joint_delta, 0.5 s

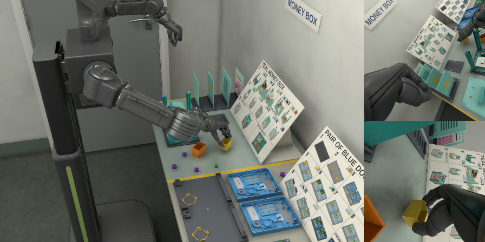R joints 69 32 -110 97 6 -55 48, 558 -111 41, 44 -41 -80, 69 72 1, 37, tips 12 12 104, 20 62 105, 5 62 105, -8 36 47, -18 35 43. L joints 108 92 -97 125 92 -62 5, 426 328 318, 1 0 -100, -88 48 0, 0, tips 11 -33 104, 16 -40 105, 5 -37 59, -8 -34 52, -18 -33 47. Torso joints 786. Base. Camera 130 -1380 1092, 15 80 -58, 98 -20 -2

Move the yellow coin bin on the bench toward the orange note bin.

R485499500485478515509485t501517497i499492498m499492497r500500500l500500500 Lt501497500i500499500m500500500r500500500l500500500 B500500500
